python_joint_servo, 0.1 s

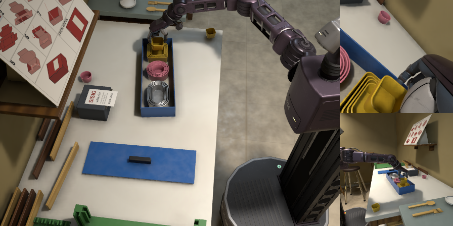R joints 104 77 -115 69 98 -44 -2, 516 -524 100, 0 0 -100, 99 -12 0, 31, tips 12 9 105, 12 68 105, 5 38 53, -8 35 47, -19 35 43. Torso joints 592. Base. Camera 636 701 1196, -9 -60 -79, -99 14 0
arm.servo_j([1.824, 1.338, -2.003, 1.212, 1.713, -0.769, -0.042])
arm.gripper.move(0.031)
arm.move_thumb(0.012, 0.009, 0.105)
arm.move_index(0.012, 0.068, 0.105)
arm.move_middle(0.005, 0.038, 0.053)
arm.move_ring(-0.008, 0.035, 0.047)
arm.move_little(-0.019, 0.035, 0.043)
torso.move(0.592)
base.move(0.000, 0.000, 0.000)

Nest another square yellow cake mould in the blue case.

arm.servo_j([1.816, 1.336, -2.003, 1.209, 1.717, -0.762, -0.044])
arm.gripper.move(0.016)
arm.move_thumb(0.013, 0.030, 0.102)
arm.move_index(0.014, 0.048, 0.102)
arm.move_little(-0.018, 0.035, 0.043)
